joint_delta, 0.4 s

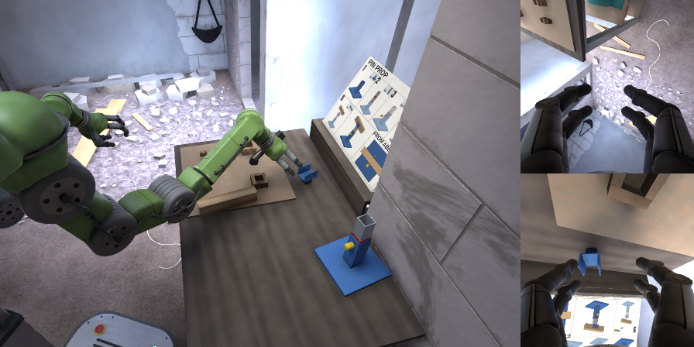R joints 25 16 44 51 143 91 79, 655 -508 105, 44 -39 -81, 66 75 0, 83, tips 18 -50 146, 18 49 146, -18 49 147, -18 -50 147. L joints -11 -17 54 92 36 -111 0, 570 106 143, 61 -12 -78, -51 70 -50, 46, tips 18 31 147, 18 -31 147, -18 -31 146, -18 31 146. Torso joints 660. Base. Camera -197 -653 825, 71 20 -67, 28 -96 1

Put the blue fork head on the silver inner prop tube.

R521516492490511495487501t500500500i500500500m500500500r500500500 L500500500500500500500501i500499500m500501500r500500500 B500500500
